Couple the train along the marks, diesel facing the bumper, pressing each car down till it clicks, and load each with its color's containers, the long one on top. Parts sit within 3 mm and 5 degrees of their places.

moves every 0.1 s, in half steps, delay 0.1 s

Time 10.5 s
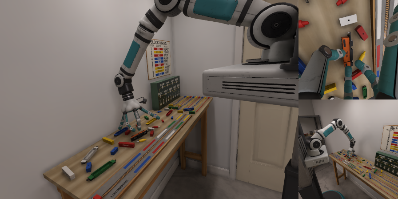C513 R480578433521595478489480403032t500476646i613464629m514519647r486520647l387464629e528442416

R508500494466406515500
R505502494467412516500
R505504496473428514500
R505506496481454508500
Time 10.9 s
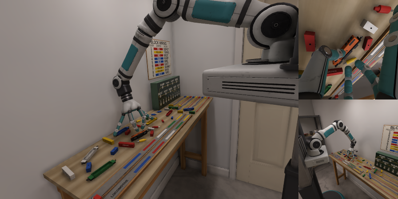C513 R481579432529592472557460428032t500476646i613464629m514519647r486520647l387464629e526448417

R503506498489478505500
R503504498497492502500
R503498500
hold
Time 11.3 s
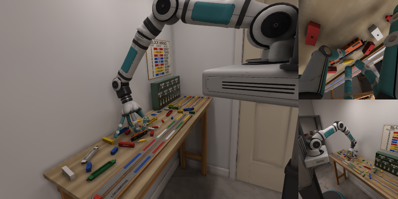C513 R481580432530591471565458436032t500476646i613464629m514519647r486520647l387464629e526449418

hold
R507502507
R509506513500498500500
R508512511
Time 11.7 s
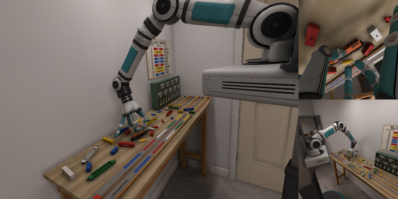C513 R482580433530591471565459436032t500476646i613464629m514519647r486520647l387464629e526449418

R504516502
R503516498
R503514498t500501500m499498500r501499500
R503508500t500505500m497496500r503496500
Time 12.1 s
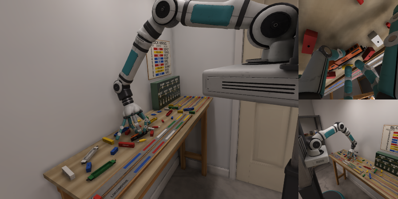C513 R482584433530591471565458437032t500476646i613464629m514519647r486520647l387464629e525452419

R503504500m497496500
Rt500505500m497496500r503496500
R502500499m497496500r503496500
Rt500499500m497495500r503495500
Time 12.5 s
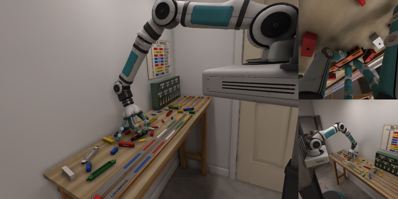C513 R482585434530591471565458437024t500481647i613464629m511516647r488517647l387464629e525453419

Rm500499499r504494499
R504502499r504493499
Rr504493499
Rr505493499
